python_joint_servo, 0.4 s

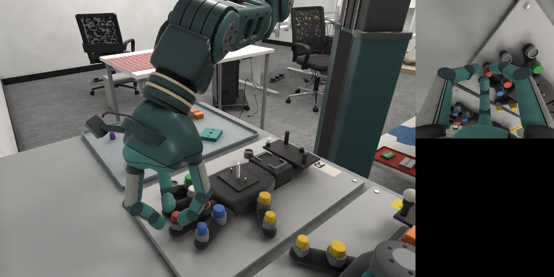R joints -71 46 45 -16 -53 -155, 305 561 62, 1 1 -100, -63 -77 -2, 21, tips 0 -18 153, 16 9 152, -16 9 153. Torso joints 717. Base. Camera 211 845 332, 12 -88 -47, -99 -12 -3
arm.servo_j([-1.232, 0.807, 0.788, -0.281, -0.930, -2.702])
arm.gripper.move(0.021)
arm.move_thumb(0.000, -0.018, 0.153)
arm.move_index(0.016, 0.009, 0.152)
arm.move_middle(-0.016, 0.009, 0.153)
torso.move(0.717)
base.move(0.000, 0.000, 0.000)

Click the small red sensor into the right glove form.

arm.servo_j([-1.235, 0.788, 0.829, -0.279, -0.955, -2.708])
arm.move_thumb(0.000, -0.019, 0.153)
arm.move_index(0.017, 0.010, 0.152)
arm.move_middle(-0.017, 0.010, 0.153)
